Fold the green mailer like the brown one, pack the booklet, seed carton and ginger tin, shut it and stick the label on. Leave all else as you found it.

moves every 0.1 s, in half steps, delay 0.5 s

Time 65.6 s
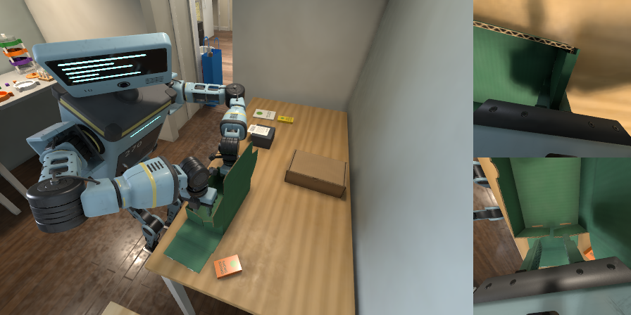C542 R464670357503600509599498486021e400599315 L492694419502600499544500590009e496622495

R461524423514440471500 L502504502490500504500
R464534429513442467500 L502502502489500506500
R467540436513444465500 L502502502488500504500
R475548449510444464500 L500502500492500503500
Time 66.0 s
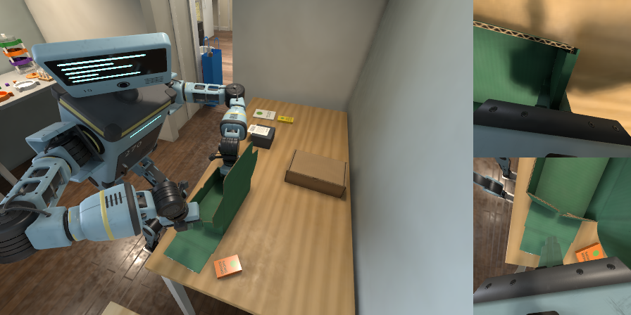C542 R457670345511596525596483524000e378607305 L492694419502600499544500590009e496622495

R484554464508446462500e478526500
R490572477505458467500
R494582489502472475500
R501560508504484485500
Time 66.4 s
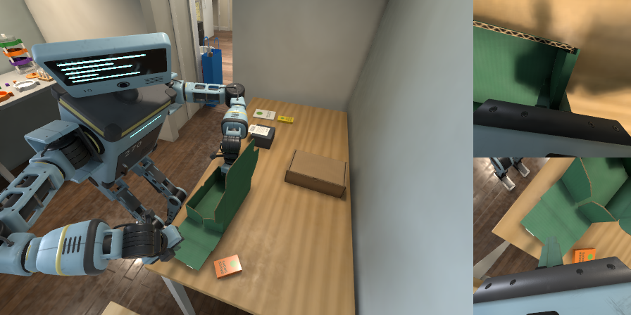C542 R449677330519589542571458557000e362617302 L492694419498600492544508589009e496623499

R512520524507494493500
R518496534
R519486539
R518476538502500500500 L500504500502500500500
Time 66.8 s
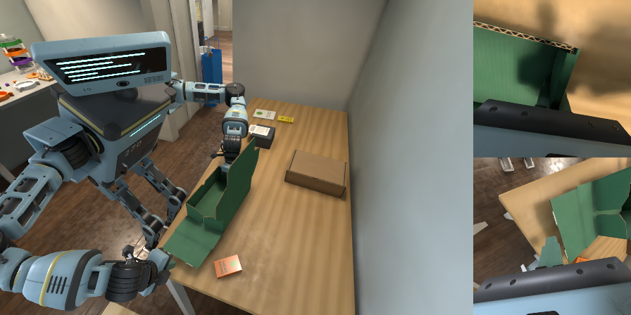C542 R446691324524581553539442571000e359623302 L492694419498600492544509589009e495623500

R518472536 L500506500506500497500
R521474543504500497500 L497508494506500497500
R524482545e516486499 L497508494504500497500
R519506543e522492500 L497510494502500500500
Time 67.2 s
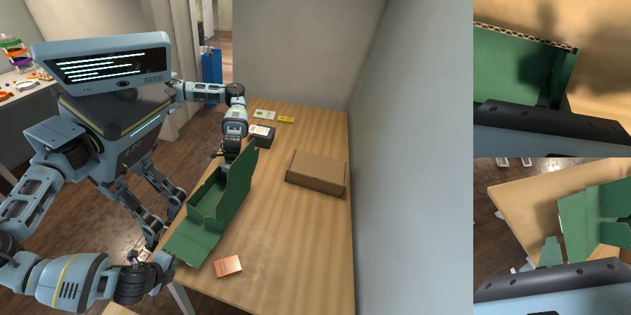C542 R449692331525578557535438570000e362625302 L492694419498600492544509589009e495623500

R516528534500500502500e523510502 L497512494500500500500
R513540528e521516503 L497512492500500500500
R511550529
R511546533
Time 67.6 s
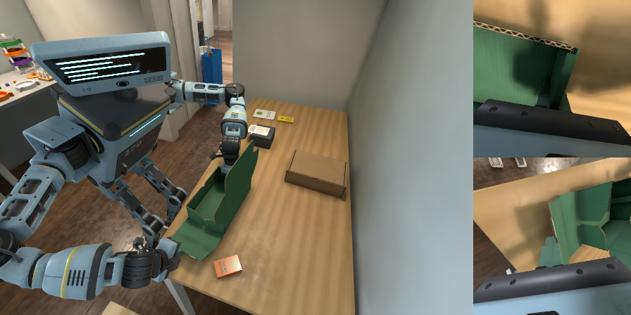C542 R453687338527577558534437569000e364623302 L492694420501600499544500590009e496622496

R514538538
R515522542
R518504546
R521486551
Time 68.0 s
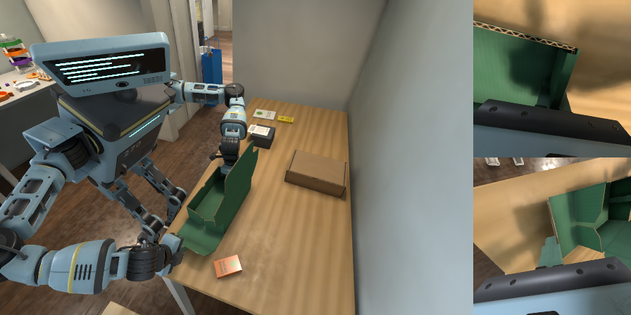C542 R454689339528577557534437569000e365624302 L493694421502600500544499590009e496622496

R517460532498500500520
R512462524
R512472524500500500540
R514482524502500500528
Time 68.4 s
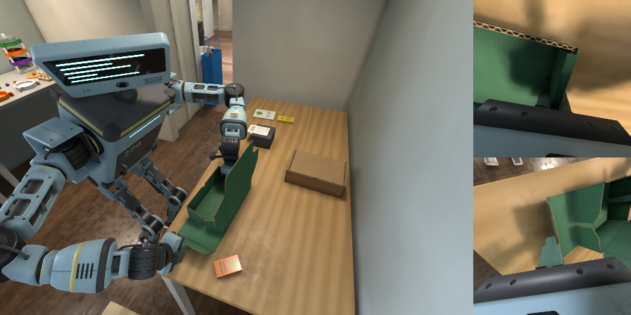C542 R456688346526577558534437569000e368624302 L492694420502600500544499590009e496622496

R514490526500500500528e519488503
R515492530496500503500
R518492536492500503497
R521494543485500509500
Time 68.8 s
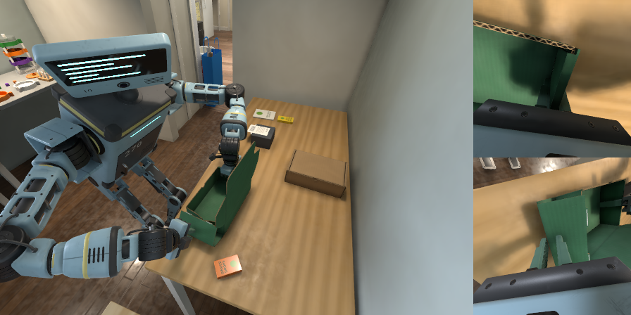C542 R458681350526578557535437570032e371621303 L492694420502600500544499590009e496622495

R524496549478498512496
R524502547472498515500
R518510538470500515500e576456530
R511508520479500510500e550466522
